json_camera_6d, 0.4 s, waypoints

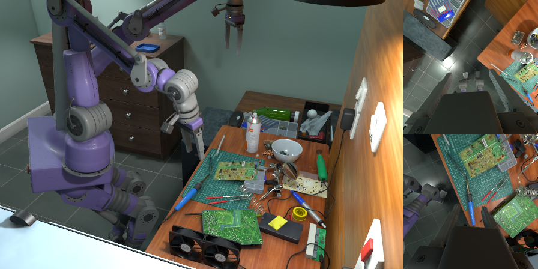R -20 53 1031, 14 76 64, 69 39 -61, 46. L 124 -346 1361, -1 84 53, 42 49 -76, 80. Camera 763, 1 -84 -54
{"right": {"position": [-0.020, 0.053, 1.031], "rotation": [0.715, -0.524, 0.463, 0.685, 0.393, -0.613], "gripper": 0.046}, "left": {"position": [0.124, -0.346, 1.361], "rotation": [0.906, -0.222, 0.360, 0.423, 0.487, -0.765], "gripper": 0.080}}

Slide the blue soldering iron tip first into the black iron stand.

{"right": {"position": [-0.043, 0.154, 1.055], "rotation": [0.510, -0.709, 0.487, 0.841, 0.291, -0.457], "gripper": 0.046}, "left": {"position": [0.124, -0.346, 1.361], "rotation": [0.906, -0.222, 0.360, 0.423, 0.487, -0.764], "gripper": 0.080}}
